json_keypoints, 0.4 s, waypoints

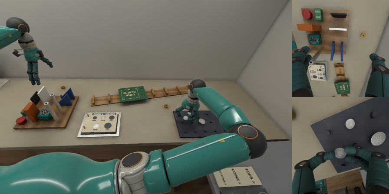R 429 -529 45, -1 -3 -100, -30 -95 3, 20, tips 0 -21 130, 12 17 131, -12 17 131. L 608 261 219, 0 0 -100, 100 0 0, 126, tips 0 83 140, 12 -82 142, -12 -82 142. Base. Camera -32 -229 651, 72 -9 -68, -6 -100 6
{"right": {"points": [430.0, -525.8, 165.1, 435.3, -509.8, 44.6, 423.1, -548.3, 45.7], "thumb": [0.0, -20.7, 130.0], "index": [11.5, 16.6, 130.7], "middle": [-11.5, 17.2, 131.1]}, "left": {"points": [608.3, 261.2, 339.0, 680.8, 261.1, 218.7, 534.7, 261.5, 219.3], "thumb": [0.0, 83.0, 140.3], "index": [11.5, -82.3, 141.5], "middle": [-11.5, -81.7, 141.8]}, "base": [0.0, 0.0, 0.000]}

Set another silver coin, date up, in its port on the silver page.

{"right": {"points": [439.1, -380.8, 165.3, 442.1, -370.9, 45.1, 434.2, -395.6, 45.7], "thumb": [0.0, -17.0, 128.4], "index": [11.5, 13.9, 129.8], "middle": [-11.5, 14.9, 130.0]}, "left": {"points": [608.4, 261.2, 338.9, 680.8, 261.0, 218.6, 535.0, 261.5, 219.3], "thumb": [0.0, 83.0, 140.4], "index": [11.5, -82.4, 141.6], "middle": [-11.5, -81.3, 142.1]}, "base": [0.1, -0.1, 0.000]}
